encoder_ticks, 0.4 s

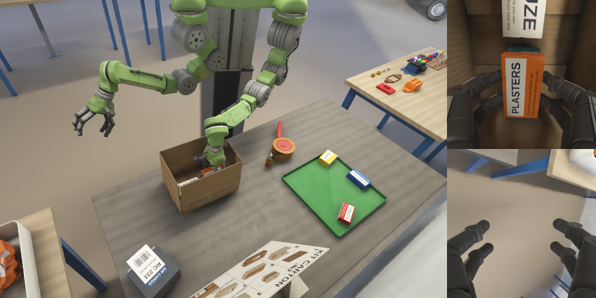R joints 63 -44 94 71 37 -104 25, 307 -600 199, 33 -47 -82, 47 -67 57, 86, tips 19 -51 147, 18 51 147, -18 51 146, -18 -51 147. L joints -41 5 65 32 45 -127 108, 449 -128 65, 0 0 -100, -93 -37 0, 47, tips 18 32 146, 18 -31 146, -18 -31 146, -18 32 146. Torso joints 658. Base. Camera 1086 -235 910, -66 15 -73, 14 99 7
2765,1549,3114,2853,2468,870,2335,86,19,-51,147,18,51,147,-18,51,146,-18,-51,147,1577,2102,2783,2415,2562,602,3278,47,18,32,146,18,-31,146,-18,-31,146,-18,32,146,658,0,0,2048

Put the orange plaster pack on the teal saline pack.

2765,1549,3114,2853,2468,871,2335,85,19,-51,147,18,51,147,-18,51,146,-18,-51,146,1577,2103,2770,2417,2552,619,3267,50,18,34,146,18,-33,146,-18,-33,146,-18,34,147,658,0,0,2048
